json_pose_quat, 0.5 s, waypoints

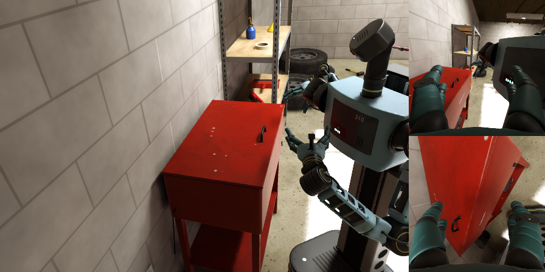R -48 -523 955, 59 -25 -77, -71 30 -64, 112, tips 18 -66 131, 19 67 131, -19 66 131, -19 -66 131. L 283 -24 1133, -53 -84 10, -84 54 8, 112, tips 19 66 131, 19 -66 131, -19 -66 131, -19 66 131. Camera 899 686 1707, -28 -80 -52, -92 38 -9
{"right": {"position": [-0.048, -0.523, 0.955], "rotation": [0.187, -0.518, 0.784, -0.286], "gripper": 0.112, "thumb": [0.018, -0.066, 0.131], "index": [0.019, 0.067, 0.131], "middle": [-0.019, 0.066, 0.131], "ring": [-0.019, -0.066, 0.131]}, "left": {"position": [0.283, -0.024, 1.133], "rotation": [0.665, 0.349, -0.571, 0.332], "gripper": 0.112, "thumb": [0.019, 0.066, 0.131], "index": [0.019, -0.066, 0.131], "middle": [-0.019, -0.066, 0.131], "ring": [-0.019, 0.066, 0.131]}}

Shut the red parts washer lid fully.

{"done": true}
